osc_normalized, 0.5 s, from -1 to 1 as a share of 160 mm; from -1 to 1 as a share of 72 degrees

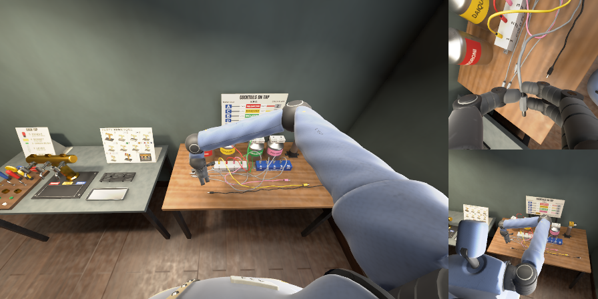R 722 82 192, 39 0 -92, -89 -26 -37, 4, tips 0 -15 158, 15 5 161, -15 17 160. Base. Camera 141 -10 970, 71 -5 -70, -8 -100 0

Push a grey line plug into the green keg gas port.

[-0.015, -0.434, 0.484, 0.003, -0.199, 0.205, 1.00, 0.000, 0.000, 0.000, 0.000, 0.000, 0.000, 0.000, 0.000, 0.000, 0.000, 0.000, 0.000]
